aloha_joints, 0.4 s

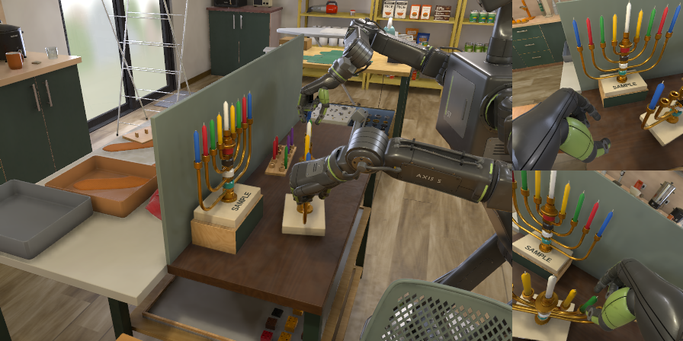R joints 107 29 -94 113 -114 86 -76, 488 -42 1107, 7 17 -98, 97 -26 2, 12, tips 15 27 124, 15 67 125, 7 42 72, -10 41 64, -21 39 57. L joints 76 76 -70 94 110 -56 12, 504 328 1071, -9 -50 -86, -99 17 0, 20, tips 15 -23 124, 15 -71 126, 7 -43 74, -10 -40 66, -22 -39 60. Torso joints 455. Base. Camera 570 1166 1542, 6 -89 -45, -100 -6 0
[1.334, 1.323, -1.215, 1.643, 1.915, -0.982, 0.218, 0.20, 0.015, -0.023, 0.124, 0.015, -0.071, 0.126, 0.007, -0.043, 0.074, -0.010, -0.040, 0.066, -0.022, -0.039, 0.060, 1.874, 0.500, -1.636, 1.971, -1.986, 1.496, -1.321, 0.13, 0.015, 0.027, 0.124, 0.015, 0.067, 0.125, 0.007, 0.042, 0.072, -0.010, 0.041, 0.064, -0.021, 0.039, 0.057, 0.455, 0.000, 0.000, 0.000]

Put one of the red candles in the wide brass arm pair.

[1.335, 1.322, -1.216, 1.642, 1.913, -0.982, 0.219, 0.20, 0.015, -0.023, 0.124, 0.015, -0.071, 0.125, 0.007, -0.044, 0.074, -0.010, -0.040, 0.065, -0.021, -0.039, 0.060, 1.910, 0.583, -1.647, 1.852, -1.939, 1.474, -1.621, 0.13, 0.015, 0.028, 0.124, 0.015, 0.066, 0.125, 0.007, 0.043, 0.074, -0.010, 0.040, 0.066, -0.021, 0.039, 0.059, 0.455, 0.000, 0.000, 0.000]
